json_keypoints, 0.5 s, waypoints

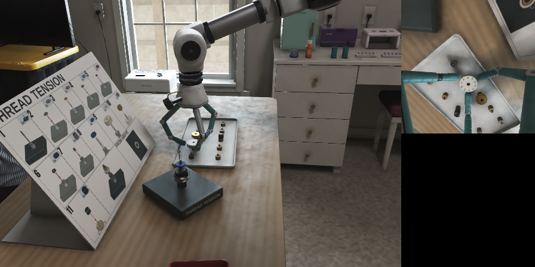R 614 -246 -7, 0 0 -100, 58 -82 0, 45, tips 0 -29 167, 25 14 167, -25 14 167. Base. Camera 300 582 494, 30 -84 -45, -95 -32 -3
{"arm": {"points": [614.3, -246.1, 112.5, 595.3, -219.4, -7.4, 632.9, -272.6, -7.5], "thumb": [0.0, -29.0, 167.5], "index": [25.4, 14.3, 167.0], "middle": [-25.0, 14.2, 167.3]}, "base": [0.0, 0.0, 0.000]}

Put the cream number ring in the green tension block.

{"arm": {"points": [615.1, -246.5, 112.1, 599.3, -224.4, -7.8, 630.2, -268.3, -8.0], "thumb": [0.0, -21.5, 167.5], "index": [19.7, 11.4, 167.0], "middle": [-19.3, 11.3, 167.3]}, "base": [0.1, 0.0, 0.000]}
